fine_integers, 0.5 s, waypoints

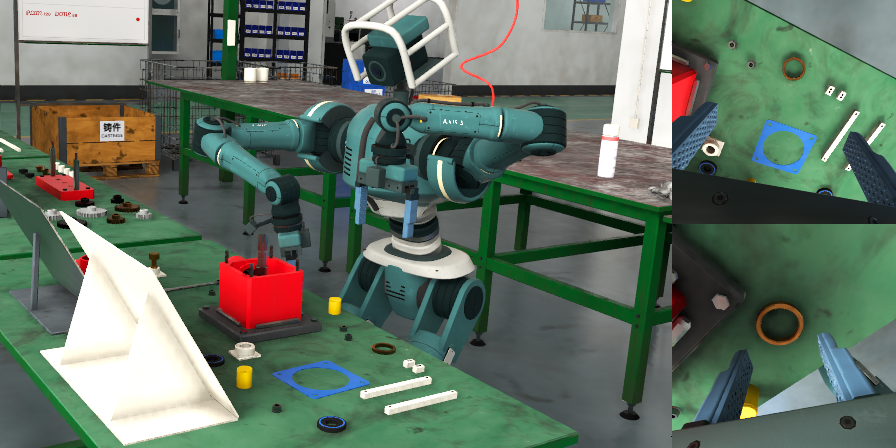R 351 1 51, -13 12 -98, -67 -74 0, 58. L 426 309 253, 0 -1 -100, 0 100 -1, 110. Base. Camera 1742 1422 654, -71 -67 -23, -69 72 6
35095,59,5062,-28614,11018,2583,5814,42555,30912,25350,-79,-31411,232,11000,0,0,0

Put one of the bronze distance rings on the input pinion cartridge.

34767,559,1791,-28611,11019,2577,5814,42577,30918,25349,-79,-31413,232,11000,2,2,-2
